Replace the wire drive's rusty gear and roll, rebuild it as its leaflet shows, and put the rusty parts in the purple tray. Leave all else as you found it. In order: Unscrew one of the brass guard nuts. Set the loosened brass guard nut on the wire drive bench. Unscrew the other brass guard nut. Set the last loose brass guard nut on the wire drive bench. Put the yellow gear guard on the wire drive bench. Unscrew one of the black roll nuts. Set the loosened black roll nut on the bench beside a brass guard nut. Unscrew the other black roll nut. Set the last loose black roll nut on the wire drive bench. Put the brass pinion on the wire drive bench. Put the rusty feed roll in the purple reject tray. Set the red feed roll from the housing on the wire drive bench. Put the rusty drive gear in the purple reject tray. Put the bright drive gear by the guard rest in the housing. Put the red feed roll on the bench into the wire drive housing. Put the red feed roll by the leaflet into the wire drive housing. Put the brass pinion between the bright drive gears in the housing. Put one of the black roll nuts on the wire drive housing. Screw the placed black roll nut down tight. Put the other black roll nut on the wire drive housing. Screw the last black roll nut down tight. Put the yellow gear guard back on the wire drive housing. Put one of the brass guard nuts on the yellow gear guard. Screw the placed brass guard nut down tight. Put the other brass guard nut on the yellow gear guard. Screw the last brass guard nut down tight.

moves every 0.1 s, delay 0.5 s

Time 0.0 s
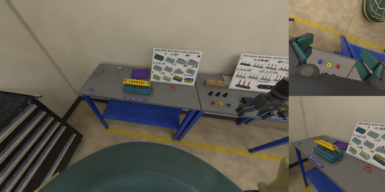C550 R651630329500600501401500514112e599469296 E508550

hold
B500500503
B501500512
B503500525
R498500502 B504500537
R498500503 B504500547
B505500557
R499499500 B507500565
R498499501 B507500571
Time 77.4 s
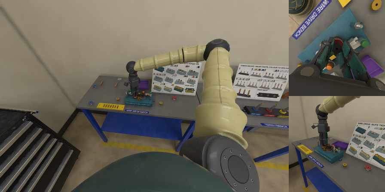C545 R480647413500600500440500580024e590552387 E465545

R499500500500449501500e501504500
R499500500500448501500
R500500500499448501500e501503500
R500500500499448501500
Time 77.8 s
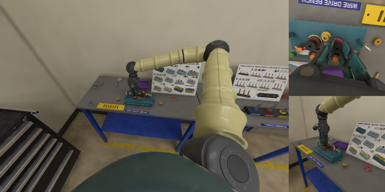C545 R480647413500600500401500513024e591554387 E465545

R500500499500448501500e501505500
R499500499500449501500
R499500500500448501500e501503500
R499500500500448501500
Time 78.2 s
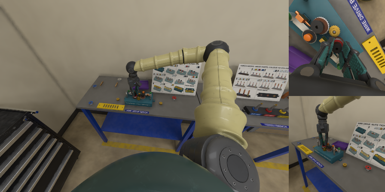C545 R480647413500600500420500440024e591554387 E465545

R500500500499448501500e500502500
R500500500499449500500e502504500
R500500500500449500500
R499500500500448501500e500501500
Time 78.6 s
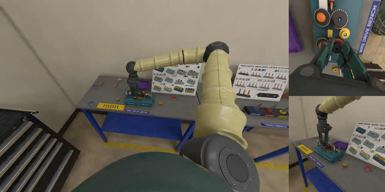C545 R479647413500600500485500401024e591555387 E465545

R499500500500448500500
R499500500500448500500e502504500
R500500500499448501500
R500500500499449501500
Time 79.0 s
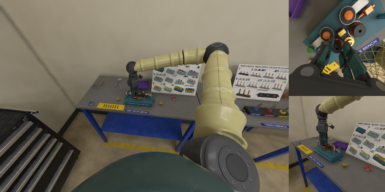C545 R480647413500600500559500419024e592556387 E465545

R499500500500449500500e501500500
R499500500500448500500
R499500500500448501500e501503500
R499500500500448501500
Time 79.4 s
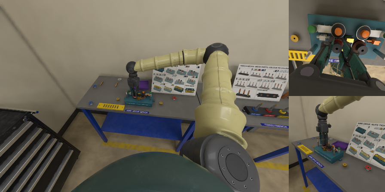C545 R480647413500600500599500485024e592557387 E465545

R500500500500448501514e503503499
R500500500500463501511
hold
R499499499500513500500
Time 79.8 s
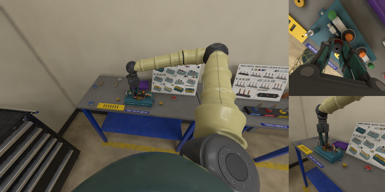C545 R480647413500600500581500559024e592557387 E465545

R499500499500537500500e498501501
R499500499500549500500
R500500499500551500500e499499500
R500499499500552499500
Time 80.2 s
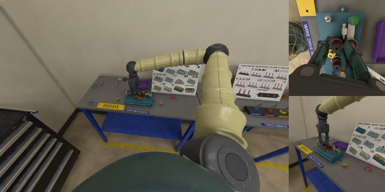C545 R480646413500600500541500591036e592557387 E465545

R500499499500552499500e500500500
R499499500500552500500
R500500500500552500500e499499500
R500500500500552499500
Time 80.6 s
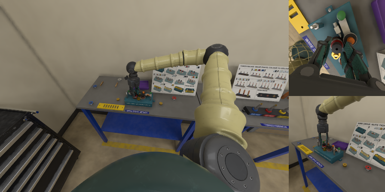C545 R480647413500600500588500548035e592557387 E465545

R499500499500552499500e500499500
R499499499501551499500
R500500499501552499500e500500500
R500499500500552500500
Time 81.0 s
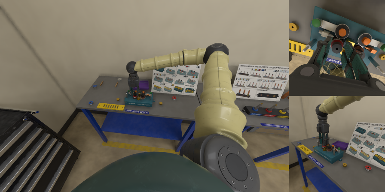C545 R480647413500600499596500472035e592557387 E465545

R500500500500552500500e500500500
R499499500500552499500
R499500499500551499500e500498500
R500499499501552500500
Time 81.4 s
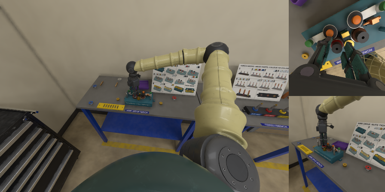C545 R479647413500600500548500412035e591556387 E465545

R500499499501553500500e502499499
R500499500500552500500
R500501500499552499500e498501501
R499500500500552499500
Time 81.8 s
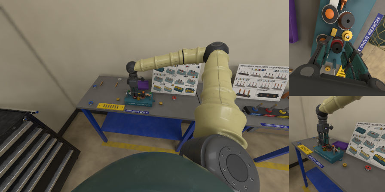C545 R479647413500600499472499404035e591555387 E465545

R499500499500552499500e500497500
R500499499500552500500
R500499499500541500483e500501500
R499499499500523500500
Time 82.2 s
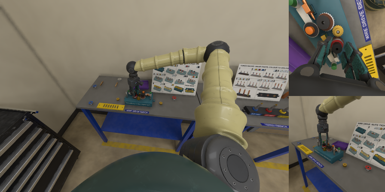C545 R480647413500600500412500452035e591554387 E465545

R499500499500508500500
hold
hold
R500500499500500500493
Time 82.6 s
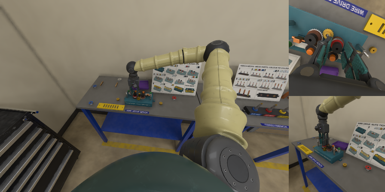C545 R480647413500600499402500522031e591554387 E465545

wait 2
R499500499500479500500
R499500499500458500500e500500500
R499500499500450500500
R499500500500450500500e502503500
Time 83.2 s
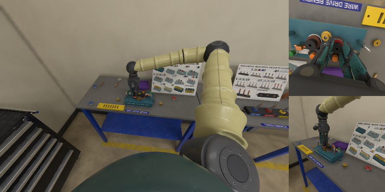C545 R480647413500600500404500529025e591554387 E465545

R500500500500449501500
R500500500500449501500e501504500
R500500499500450500500
R499500500499450500500e499503501
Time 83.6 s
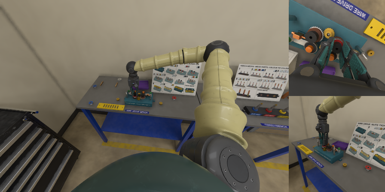C545 R480646413500600500402500480025e591553387 E465545

R499501500499449500500
R500501500500450501500e500503500
R500501500499450501500
R500501500499450500500e501503500
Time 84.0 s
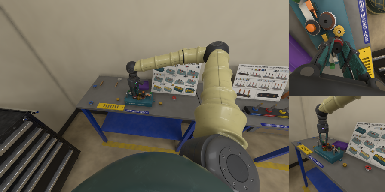C545 R480647413500600500443500418025e591555387 E465545

R500501500500449500500
R499501500500450500500e502503500
R499501500500449500500
R500501500499449500500
